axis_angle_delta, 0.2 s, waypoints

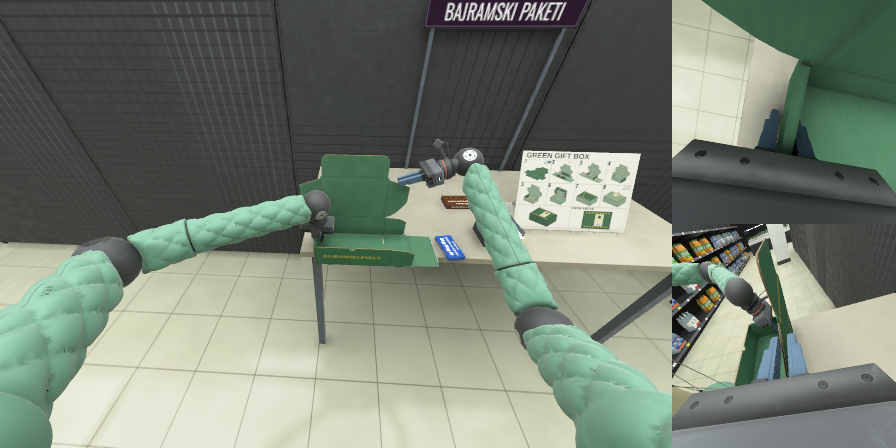R 870 -282 232, 9 94 -33, 99 -11 -7, 11. L 843 6 24, 35 0 -94, -14 -99 -5, 16. Base. Camera 148 -8 643, 78 -6 -63, -7 -100 0

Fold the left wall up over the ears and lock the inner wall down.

right position: 0.0 -5.3 -1.4; rotation: -0.99 -0.16 -0.06 8.2; gripper: 0.0
left position: 0.1 -0.2 -0.6; rotation: -0.97 0.12 0.20 2.5; gripper: 0.8
base: 0.0 0.0 0.0
